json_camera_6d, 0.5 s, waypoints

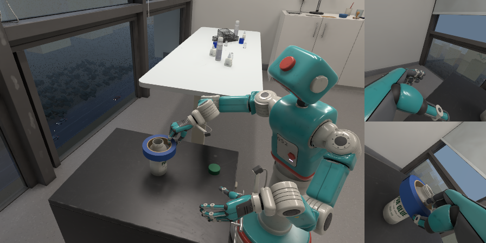R -33 73 787, -40 84 37, -85 -19 -50, 7, tips 11 19 82, 11 42 83, 4 30 42, -7 28 37, -14 27 34. L 73 183 549, -71 -5 70, 66 -38 65, 63, tips 10 8 81, 14 -69 82, 3 -70 83, -8 -70 80, -19 -69 68. Camera 591, 4 -85 -53
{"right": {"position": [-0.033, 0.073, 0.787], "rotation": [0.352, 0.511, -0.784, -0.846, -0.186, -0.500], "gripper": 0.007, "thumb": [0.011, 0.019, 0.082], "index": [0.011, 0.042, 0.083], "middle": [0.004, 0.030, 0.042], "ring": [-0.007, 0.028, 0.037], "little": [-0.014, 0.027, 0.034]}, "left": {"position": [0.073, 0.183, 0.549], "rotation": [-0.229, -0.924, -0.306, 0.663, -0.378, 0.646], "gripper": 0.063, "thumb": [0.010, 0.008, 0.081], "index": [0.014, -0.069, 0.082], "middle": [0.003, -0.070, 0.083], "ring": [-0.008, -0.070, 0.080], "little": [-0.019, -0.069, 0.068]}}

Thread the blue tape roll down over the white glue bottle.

{"right": {"position": [-0.035, 0.128, 0.822], "rotation": [0.352, 0.511, -0.784, -0.845, -0.186, -0.501], "gripper": 0.000, "thumb": [0.012, 0.030, 0.079], "index": [0.012, 0.031, 0.078], "middle": [0.004, 0.029, 0.042], "ring": [-0.007, 0.028, 0.037], "little": [-0.014, 0.027, 0.034]}, "left": {"position": [0.072, 0.183, 0.549], "rotation": [-0.220, -0.924, -0.312, 0.663, -0.376, 0.647], "gripper": 0.063, "thumb": [0.010, 0.008, 0.081], "index": [0.014, -0.069, 0.082], "middle": [0.003, -0.070, 0.083], "ring": [-0.008, -0.070, 0.080], "little": [-0.019, -0.069, 0.068]}}
